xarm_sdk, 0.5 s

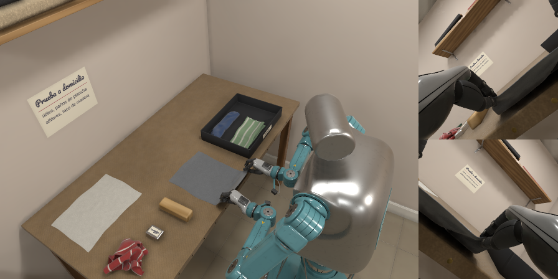R 453 -111 851, 76 0 -64, 64 0 76, 0, tips 15 38 126, 21 51 126, 3 49 125. L 453 98 850, 77 0 -64, -64 0 -77, 0, tips 16 -41 125, 23 -51 126, 4 -49 125. Base. Camera -9 818 2006, 43 -60 -68, -84 -54 -6
right.set_servo_cartesian([453.2, -111.2, 851.0, 130.2, 0.1, 89.9])
right.set_gripper_position(0)
right.move_thumb(14.6, 38.2, 125.9)
right.move_index(21.0, 51.1, 125.8)
right.move_middle(3.4, 48.9, 125.2)
left.set_servo_cartesian([453.1, 97.9, 850.1, -130.1, 0.1, -90.0])
left.set_gripper_position(0)
left.move_thumb(15.6, -40.7, 124.8)
left.move_index(22.6, -50.7, 125.8)
left.move_middle(4.3, -49.5, 124.6)
base.move(0.0, 0.0, 0.0)

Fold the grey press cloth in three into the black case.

right.set_servo_cartesian([490.6, -110.5, 904.7, 130.1, 0.1, 89.9])
right.move_thumb(16.2, 58.3, 119.1)
right.move_index(19.8, 39.0, 121.1)
right.move_middle(4.1, 44.3, 122.6)
left.set_servo_cartesian([490.1, 97.9, 903.9, -130.0, 0.1, -90.0])
left.move_thumb(16.4, -56.7, 118.8)
left.move_index(20.5, -40.7, 121.8)
left.move_middle(4.6, -45.7, 122.6)
base.move(0.0, -0.1, 0.0)
